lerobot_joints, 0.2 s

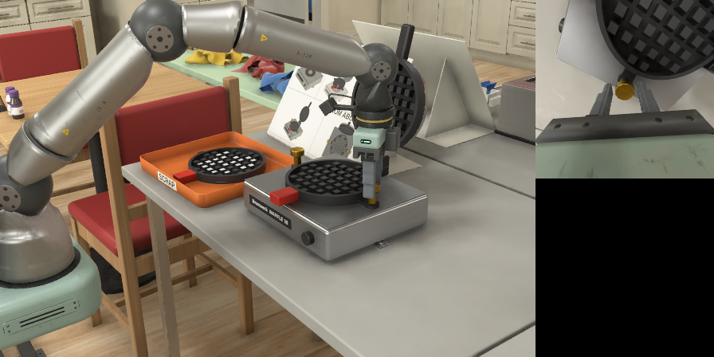R joints 35 42 9 68 -7 71 -150, 589 -310 111, 0 0 -100, 82 57 0, 39. Torso joints 368. Camera -157 -1135 607, 49 78 -40, 83 -55 -4
{"j1.pos": 34.8, "j2.pos": 41.6, "j3.pos": 9.5, "j4.pos": 68.2, "j5.pos": -6.8, "j6.pos": 70.8, "j7.pos": -150.1, "grip.pos": 36, "t1.pos": 368.0}

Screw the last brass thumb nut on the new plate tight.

{"j1.pos": 34.8, "j2.pos": 41.6, "j3.pos": 9.5, "j4.pos": 68.2, "j5.pos": -6.8, "j6.pos": 70.8, "j7.pos": -150.2, "grip.pos": 36, "t1.pos": 368.0}
